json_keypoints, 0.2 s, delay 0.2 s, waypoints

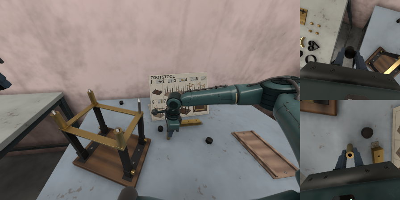R 447 -180 51, 0 0 -100, 99 -13 0, 21. L 513 433 357, 34 16 -93, 2 -99 -16, 31. Base. Head -10 34. Camera 117 -15 502, 82 -14 -56, -17 -98 0
{"right": {"points": [447.2, -179.7, 170.9, 426.9, -177.1, 50.9, 467.7, -182.3, 50.9]}, "left": {"points": [472.9, 414.4, 468.9, 514.0, 408.1, 353.5, 512.8, 458.1, 361.4]}, "base": [0.0, 0.0, 0.000], "head": [-0.175, 0.594]}

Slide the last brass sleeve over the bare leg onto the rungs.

{"right": {"points": [446.9, -175.9, 220.5, 437.1, -174.6, 100.5, 456.9, -177.2, 100.5]}, "left": {"points": [472.7, 414.6, 468.8, 513.4, 422.4, 355.7, 512.9, 443.5, 359.0]}, "base": [0.2, 0.6, 0.001], "head": [-0.173, 0.595]}
